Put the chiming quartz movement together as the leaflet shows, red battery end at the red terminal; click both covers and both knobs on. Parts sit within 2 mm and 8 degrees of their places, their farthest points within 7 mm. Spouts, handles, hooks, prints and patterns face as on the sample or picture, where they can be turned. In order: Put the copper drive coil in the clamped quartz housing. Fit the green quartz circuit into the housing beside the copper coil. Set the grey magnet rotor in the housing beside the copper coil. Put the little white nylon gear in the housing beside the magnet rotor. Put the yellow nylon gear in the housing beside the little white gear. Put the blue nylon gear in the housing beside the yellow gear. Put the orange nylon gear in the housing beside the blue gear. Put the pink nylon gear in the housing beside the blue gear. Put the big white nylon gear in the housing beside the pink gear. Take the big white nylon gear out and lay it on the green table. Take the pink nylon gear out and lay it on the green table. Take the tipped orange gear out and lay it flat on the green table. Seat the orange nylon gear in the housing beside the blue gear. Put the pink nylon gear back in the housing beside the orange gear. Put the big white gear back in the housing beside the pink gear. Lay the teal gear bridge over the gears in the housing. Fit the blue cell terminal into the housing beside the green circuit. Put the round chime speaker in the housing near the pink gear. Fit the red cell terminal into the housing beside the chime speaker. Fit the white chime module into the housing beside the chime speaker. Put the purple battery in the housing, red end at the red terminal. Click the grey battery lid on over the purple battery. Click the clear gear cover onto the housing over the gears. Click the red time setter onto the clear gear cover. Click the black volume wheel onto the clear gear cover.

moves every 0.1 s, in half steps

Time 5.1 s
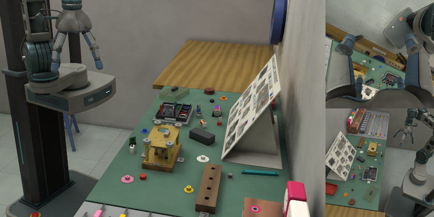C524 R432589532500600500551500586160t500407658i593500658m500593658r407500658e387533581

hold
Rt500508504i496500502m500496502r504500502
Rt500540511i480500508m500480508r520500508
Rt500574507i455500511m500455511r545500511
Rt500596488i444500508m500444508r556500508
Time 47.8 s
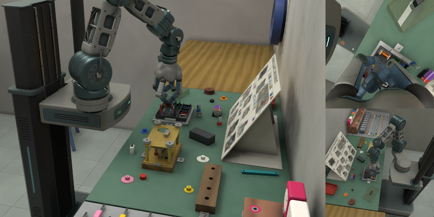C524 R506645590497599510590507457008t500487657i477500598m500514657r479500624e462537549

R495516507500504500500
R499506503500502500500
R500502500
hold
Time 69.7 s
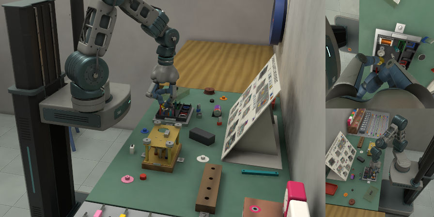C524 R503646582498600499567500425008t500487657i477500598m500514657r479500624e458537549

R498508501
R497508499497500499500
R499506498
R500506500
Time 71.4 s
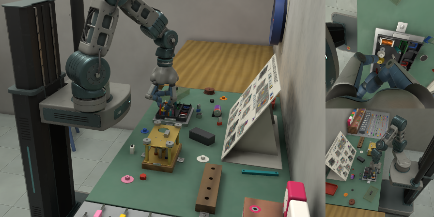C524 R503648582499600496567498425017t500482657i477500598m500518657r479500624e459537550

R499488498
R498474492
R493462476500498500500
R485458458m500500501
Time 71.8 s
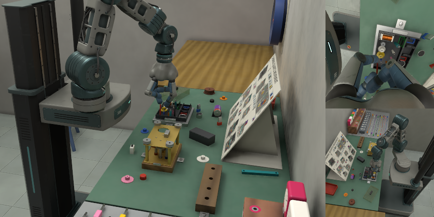C524 R502642579499600496567498426016t500482657i477500598m500518657r479500624e456536547

R476462440500492500500
R468474431502486499500
R463494427503480501500
R459516427503478501500
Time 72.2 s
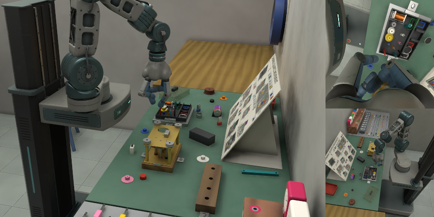C524 R495638564500600498575499434017t500482657i477500598m500518658r479500624e443533539

R459532427503478501500
R460538433503478501500
R468538442501480502500e478502501
R475538452500486500500e487504510
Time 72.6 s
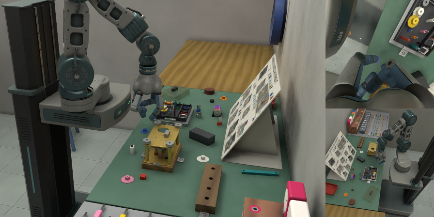C524 R488646551500600500584500446017t500482657i477500598m500518658r479500624e436533537

R481532467500492500500e499504510
R489524481500496500500e504504507
R497516490e503504505
hold
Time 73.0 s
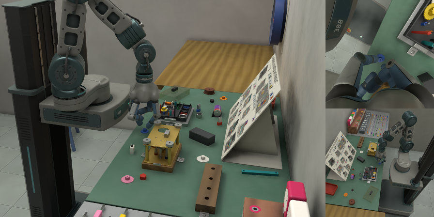C524 R486651547500600500585500448017t500482657i477500598m500518658r479500624e436534538

hold
hold
hold
R501508502500498500500
R503516501
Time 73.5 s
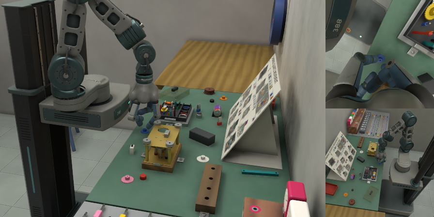C524 R486652547500600500586500449017t500482657i477500598m500518658r479500624e437534539

R504520500
R502518499
R500512500
hold
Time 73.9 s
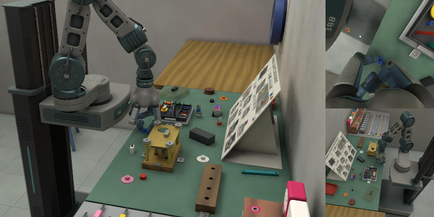C524 R486655547500600500586500449017t500482657i477500598m500518658r479500624e440535539

R500502500
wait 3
Rt500504500m500496500
hold
hold
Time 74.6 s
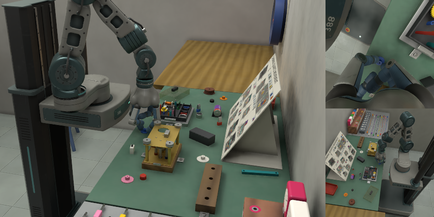C524 R486655547500600500586500449011t500485658i477500598m500516658r479500624e441535539

hold
hold
hold
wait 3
R501484502500496500500
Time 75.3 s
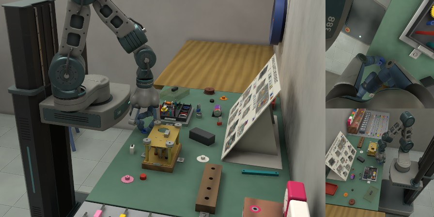C524 R486655547500600500586500449010t500486658i477500598m500515658r479500624e441535539

R501466506500492500500
R505446520500482500500
R512432537499470503500
R523428553499460503500
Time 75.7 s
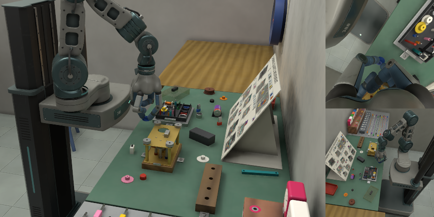C524 R488643553500600500593500463010t500486658i477500598m500515658r479500624e434533538

R534434564499454503500
R543450572499450503500
R549468578499452503500
R551494574499456503500t500501500
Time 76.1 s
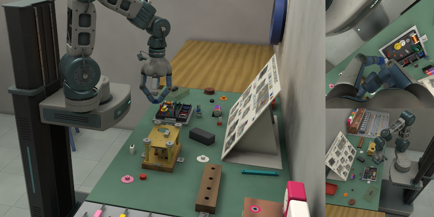C524 R497634568499600499600501497010t500486658i477500598m500515658r479500624e440533538

R547516568499464503500
R535534549498472501500m500498499e560512537
R521544529500480500500e541514532
R507542512t500500499m500497498
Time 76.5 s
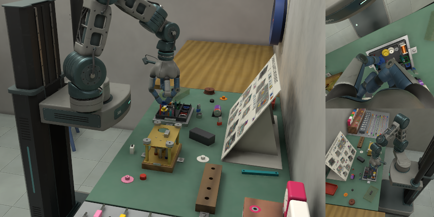C524 R503641577498600497599503515009t500486658i477500598m500514658r479500624e454535545

R504536503m500496498
R500522500m500496498
R500508500
hold
Rt500502500m500498499
hold
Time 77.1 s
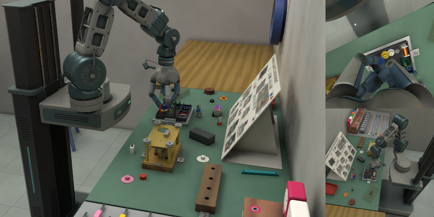C524 R504645577498600498599502515008t500486657i477500598m500513657r479500624e456537547

hold
R500502500
R500506500498498501500
R500508500
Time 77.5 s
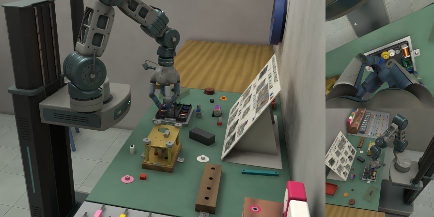C524 R503646577497600497599503516008t500486658i477500598m500513657r479500624e457537547

R501506502
R500506500
R500506500
R500506500
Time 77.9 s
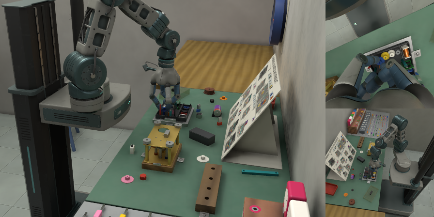C524 R504647577498600497599503516008t500486658i477500598m500513657r479500624e458537548

R500506500
R499506498
R499506498
hold
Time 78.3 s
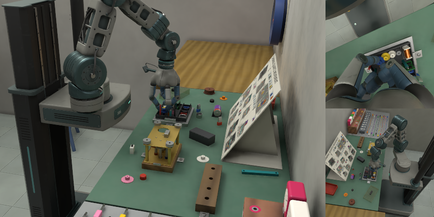C524 R503648577497600497599503516008t500486658i477500598m500514657r479500624e458537548

hold
hold
Rt500492500m500507500
Rt500489499
Rm500507500
